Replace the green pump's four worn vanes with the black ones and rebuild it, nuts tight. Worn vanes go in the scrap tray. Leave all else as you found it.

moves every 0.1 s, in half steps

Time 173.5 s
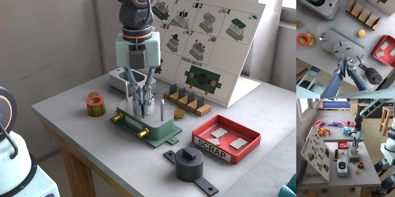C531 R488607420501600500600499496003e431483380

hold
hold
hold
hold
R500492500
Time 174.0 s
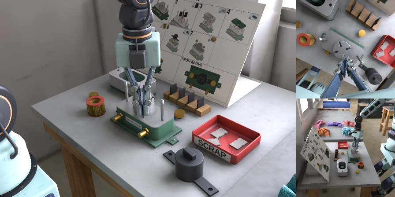C531 R488607420501600500600499496002e431483380

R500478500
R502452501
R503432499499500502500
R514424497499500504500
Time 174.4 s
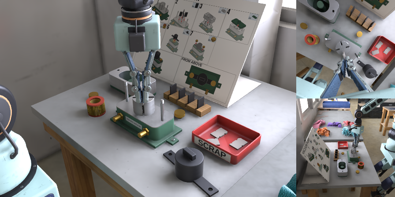C531 R489595420500600500600500497002e428482375

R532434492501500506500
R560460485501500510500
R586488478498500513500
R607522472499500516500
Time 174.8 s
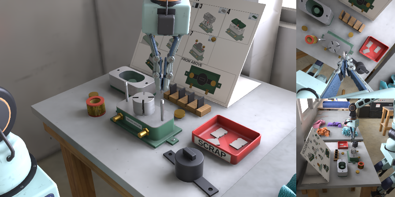C531 R504589416491600500600509497002e434483380

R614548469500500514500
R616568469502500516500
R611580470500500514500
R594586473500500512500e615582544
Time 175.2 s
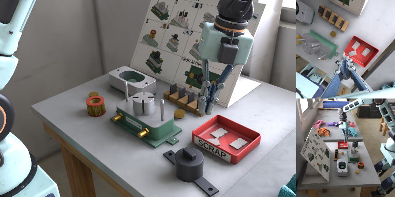C531 R528604409478598500597522497002e460497397

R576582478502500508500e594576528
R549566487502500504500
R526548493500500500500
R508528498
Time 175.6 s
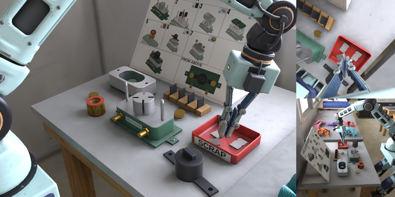C531 R537617406474597500597526497002e476510401

R503514499501500498510
R500504500500500500500
R500502500
hold
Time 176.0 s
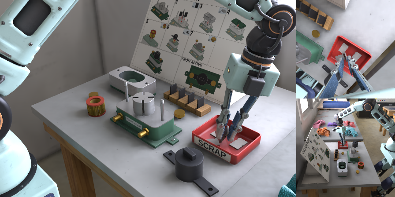C531 R537618406474597500597526497016e477511401

hold
hold
R499490502
R498478506500504500500
R493456522498510496500
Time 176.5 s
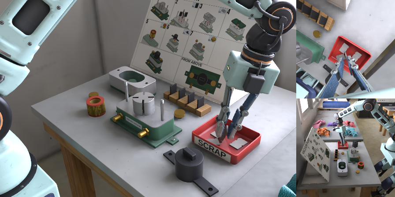C531 R537617407474597500597526497016e476510401

R486442543494518494500
R476448573492530490500
R471468596492540487500
R466486610493546486500
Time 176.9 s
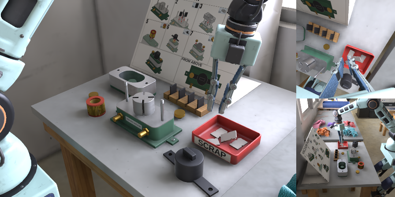C531 R533606422482598500595518474016e465504405

R465496611493548486500e443500551
R466500614493550486500
R464500613495550485500
R469500602497544486500
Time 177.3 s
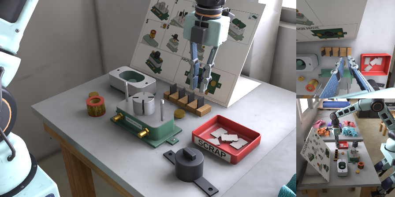C531 R525605447493600500580505440016e453505416

R474502583498538489500
R481514562500528493500
R489520538502516494500
R496520517502508497500
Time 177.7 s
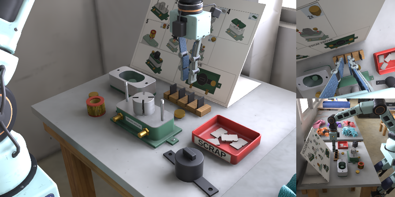C531 R521608461500600499566500425016e447508423

R498516506
hold
hold
hold
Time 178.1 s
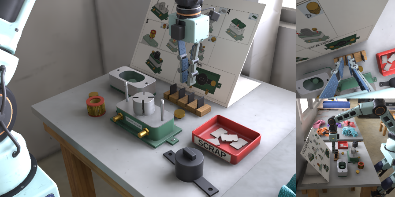C531 R520610461500600500565500424016e447508423

hold
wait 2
R497504498
R494508498
R496520499
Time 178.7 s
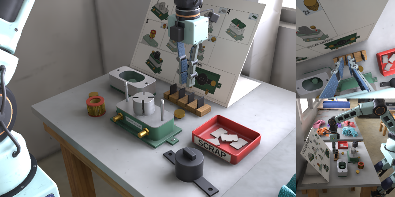C531 R520611461500600500565500424016e447508423

R497532501499498502500
R500536500
R502530501
R500520500
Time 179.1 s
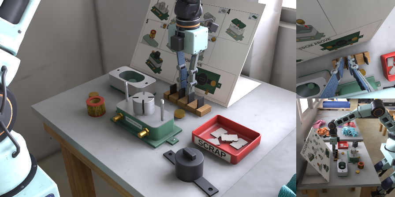C531 R519618461499600500566500424016e449511425

R500510500
hold
hold
R500500500500500500484
hold
